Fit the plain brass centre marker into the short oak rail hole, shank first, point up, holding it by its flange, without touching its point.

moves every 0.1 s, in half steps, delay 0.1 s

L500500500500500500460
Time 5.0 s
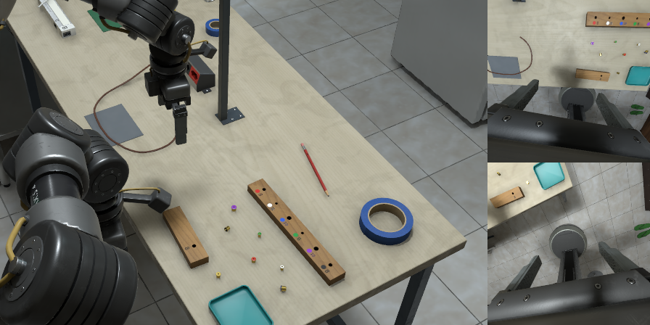C546 R453720411500600500536500407110e460640348 L468739513500600500536500407110e406658522

L502504492500500500460
L507508481500502500460
L515518463500506500464
L524530444500508500500
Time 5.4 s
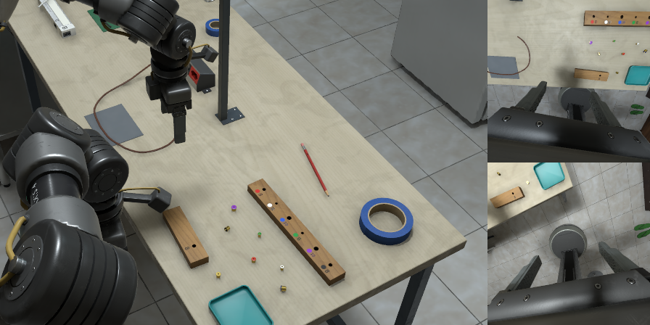C546 R453720412500600500536500407110e460640348 L469740511500600500535500406075e407658522

L530538430500508500500
L534544425500510500500
L535548423500510500500e548526454
L534552425500510500500e548528452
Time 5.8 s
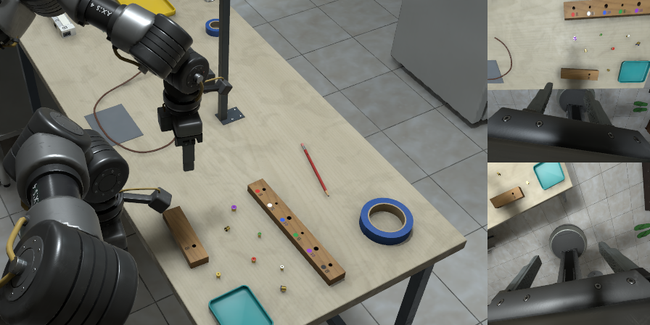C546 R453720411500600500536500407110e460640348 L477750494500600500528500404060e419664513

L532556423500510500500e548534452
L530558427498510499500e548548459
L530562430498510499500e546558462
L529566436500510500500
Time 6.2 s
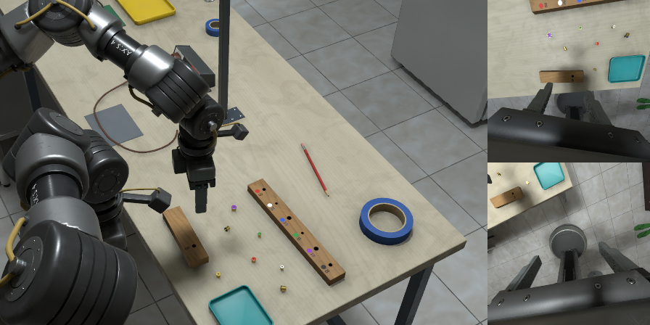C546 R453720411500600500536500407110e460640348 L483760480500600500522500402060e427670505

L526570437501510498500
L524572440501510498500
L522566448498510499500
L516558461498508499500e523552469
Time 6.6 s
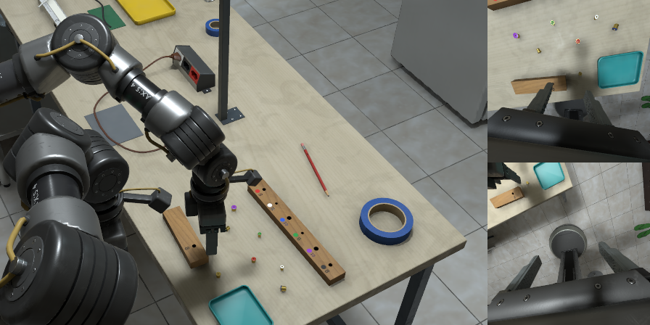C546 R453720411500600500536500407110e460640348 L489777466499600500514500401060e438685493

L511542474e516542481
L505528484500504500500e510526483
L502512492e504514493
L502504497e501506498
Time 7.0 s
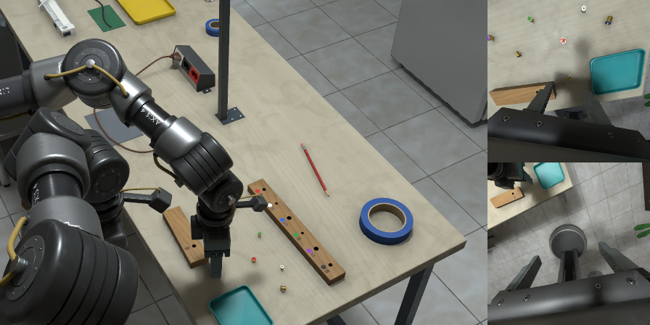C546 R453720411500600500536500407110e460640348 L491784462499600500511500401060e440692489

hold
hold
L500500500500500500460
L502504501
L504510500
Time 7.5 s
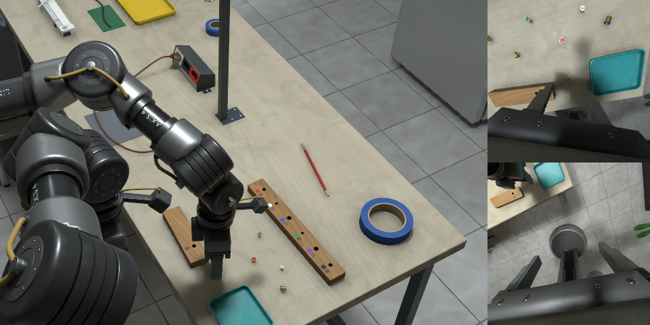C546 R453720411500600500536500407110e460640348 L491784462500600500511500401059e440692489

L507518500
L509524501
L508526502
L506524501
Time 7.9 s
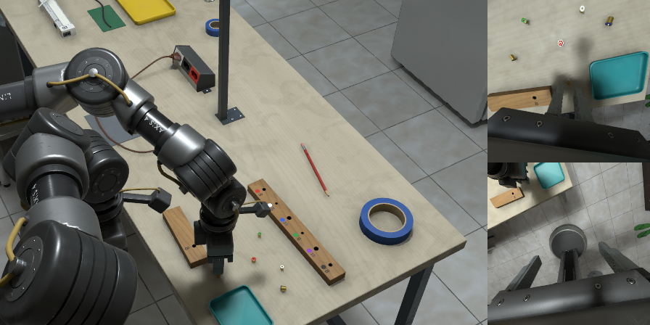C546 R453720411500600500536500407110e460640348 L493787462499600500510500401020e441695488

L503522499
L503520499
L500516500
L500512500
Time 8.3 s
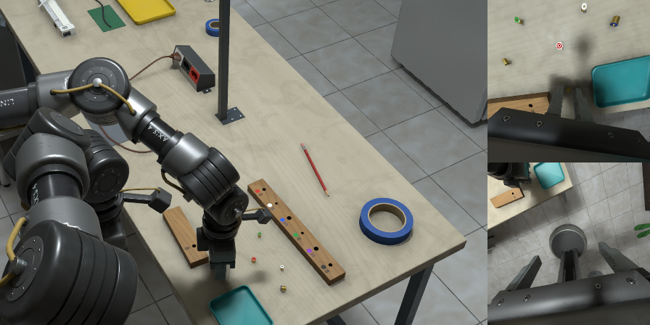C546 R453720411500600500536500407110e460640348 L494793463500600500511500401020e442699487

L500506500
L500504500e500514507
hold
hold
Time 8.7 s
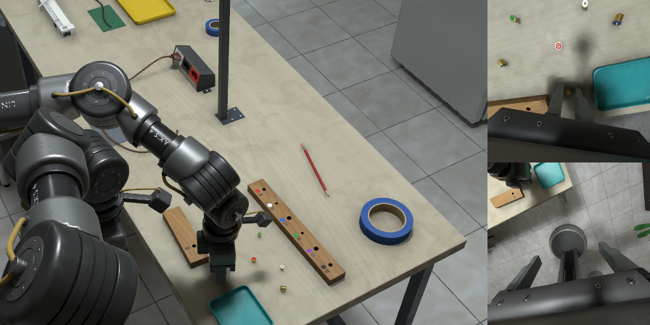C546 R453720411500600500536500407110e460640348 L494794463500600500511500401020e442701487

hold
L500500500500500500497
hold
L500500500500500500497
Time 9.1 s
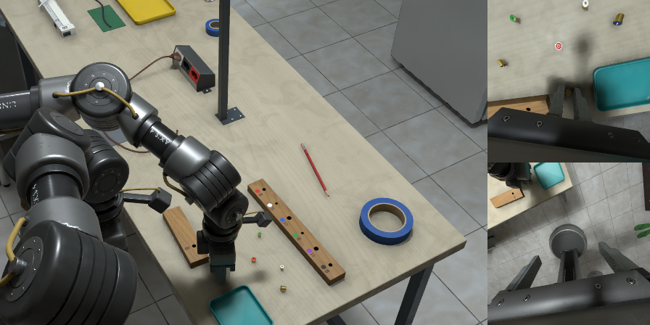C546 R453720411500600500536500407110e460640348 L494794463500600500511500401017e442702487

hold
L500500500500500500497
hold
L498500499500500500497
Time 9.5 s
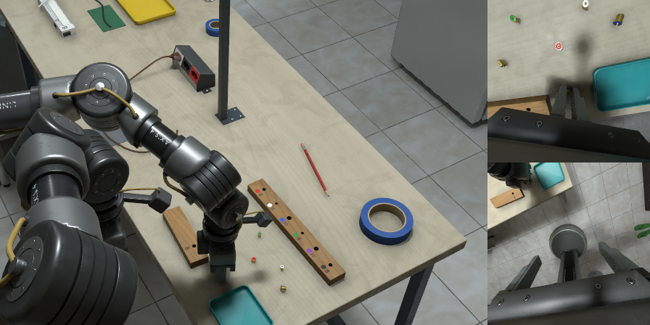C546 R453720411500600500536500407110e460640348 L494794463500600500511500401011e442702487

hold
hold
hold
L500492500
L499484502
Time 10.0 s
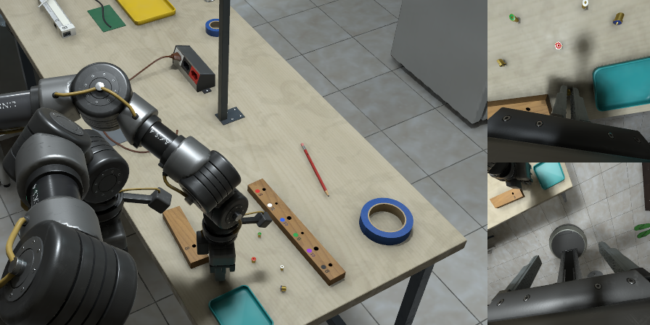C546 R453720411500600500536500407110e460640348 L494794463500600500511500401009e442701487

L496476507
L490470513
L481466524
L472468532
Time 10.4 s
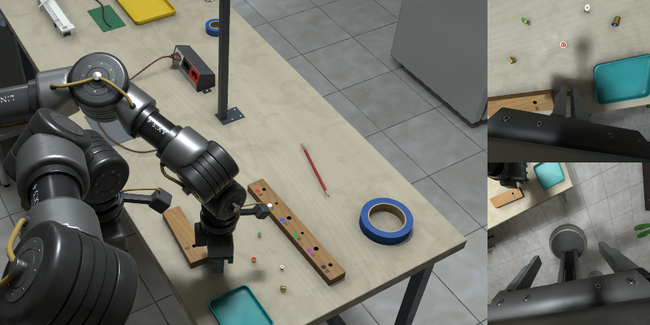C546 R453720411500600500536500407110e460640348 L492788465500600500511500401009e440697492

L466476540
L465486542500500500500
L467496539
L472502535e483492541
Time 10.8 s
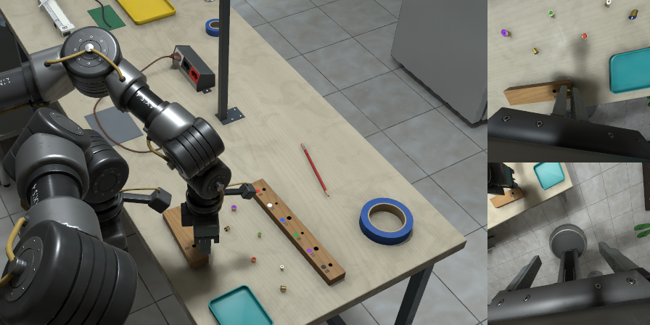C546 R453720412500600500536500407110e460640348 L484784473500600500511500401009e436693504

L479506527e487496530
L484508519e490498520
L489510510
L495506504
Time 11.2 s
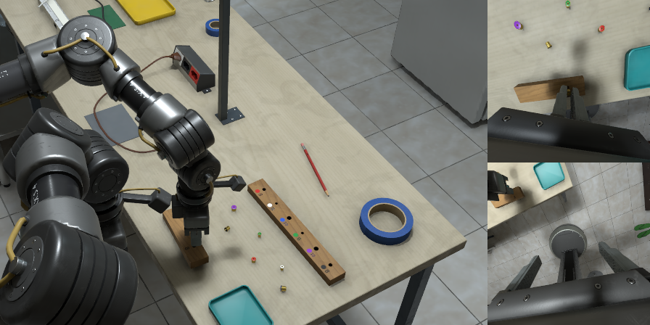C546 R453720411500600500536500407110e460640348 L481786478500600500511500401009e434693508

L499504502
hold
L500500500
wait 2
L500504500
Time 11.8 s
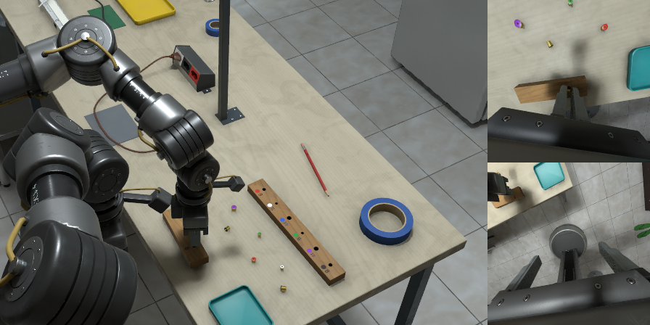C546 R453720411500600500536500407110e460640348 L481787478500600500511500401009e433693509

L501508498
L501510498
L500508500
L500506500
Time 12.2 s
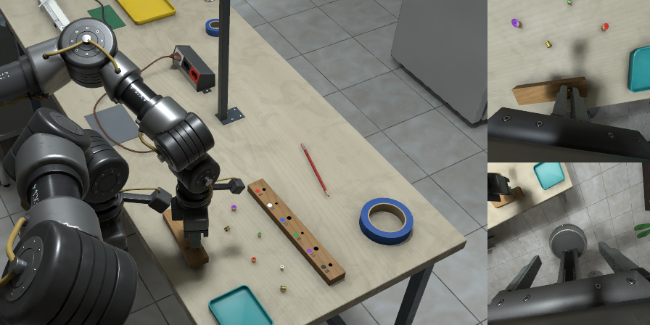C546 R453720411500600500536500407110e460640348 L481788478500600500511500401009e434694509

L498506499
L498506499
L500506500
hold
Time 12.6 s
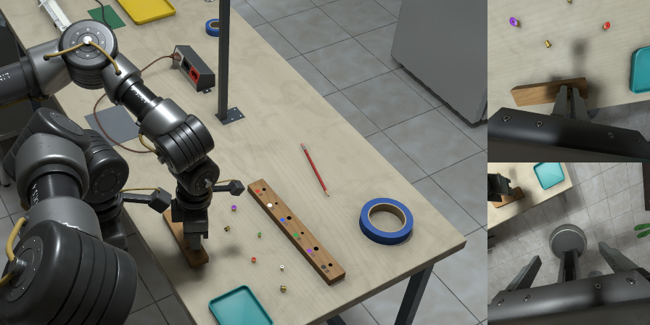C546 R453720411500600500536500407110e460640348 L481789478500600500511500401009e434695509

hold
hold
hold
L498502499
L498504499
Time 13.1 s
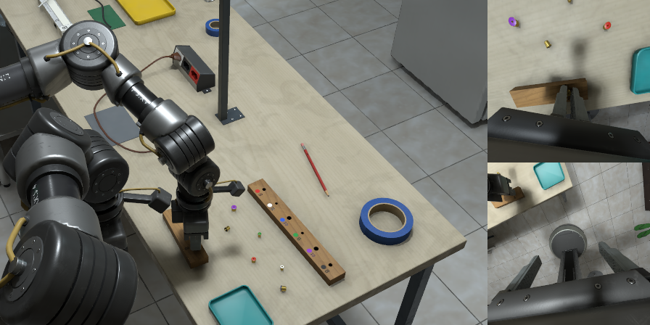C546 R453720411500600500536500407110e460640348 L481790478500600500511500401009e434696509

L500506500
hold
L500502500
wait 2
L500500500500500500504
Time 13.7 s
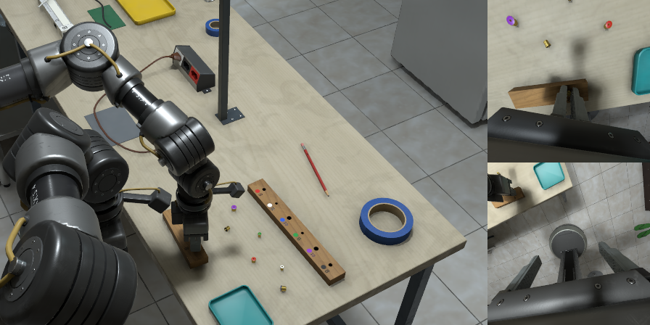C546 R453720411500600500536500407110e460640348 L481791478500600500511500401009e434696508

L500500500500500500515
hold
hold
hold
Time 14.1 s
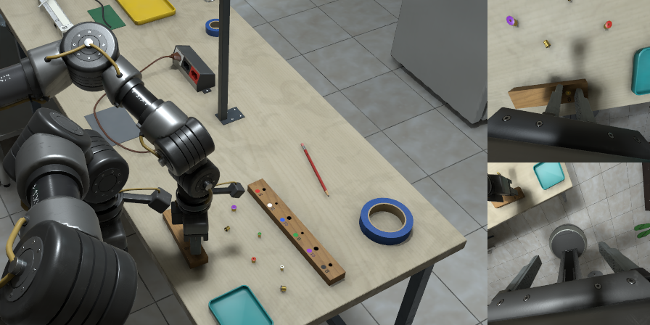C546 R453720411500600500536500407110e460640348 L481791478500600500511500401024e434696508

L500498500500500500526
L499492502
L497482501
L496468500
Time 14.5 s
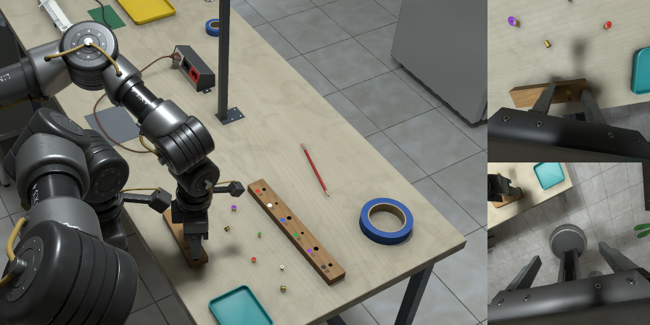C546 R453720411500600500536500407110e460640348 L481790478500600500511500401050e434696509

L492456498
L485444498
L477438500
L468438499
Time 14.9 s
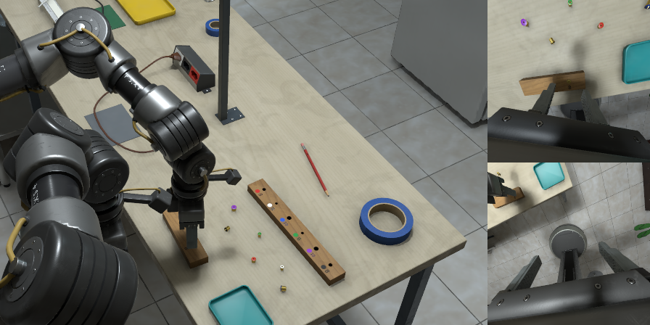C546 R453720411500600500536500407110e460640348 L478778477500600500511500401050e431688511

L463444496e476452516
L467458497e481464512
L478474498
L489490498
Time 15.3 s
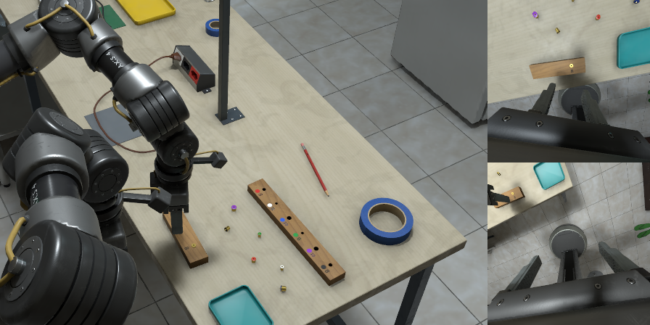C546 R452720411500600500536500407110e460640348 L471769477500600500511500401050e426681515

hold
hold
L500500500
hold
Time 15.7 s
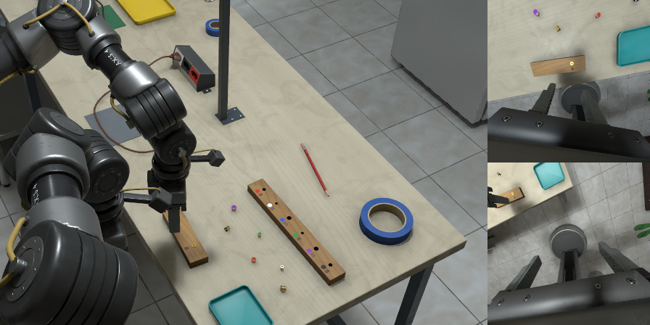C546 R453720411500600500536500407110e460640348 L471769477500600500511500401050e426681515

hold
hold
hold
hold
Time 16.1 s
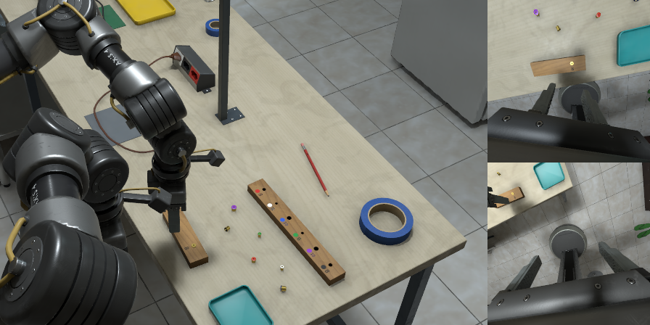C546 R453720411500600500536500407110e460640348 L471768477500600500511500401050e426681515

hold
hold
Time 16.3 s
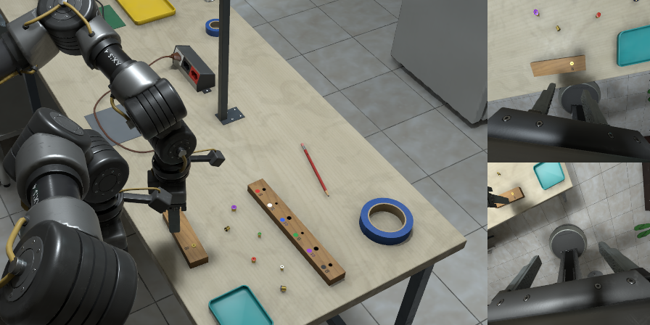C546 R453720411500600500536500407110e460640348 L471768477500600500511500401050e426681515

hold
hold
hold
hold
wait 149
done
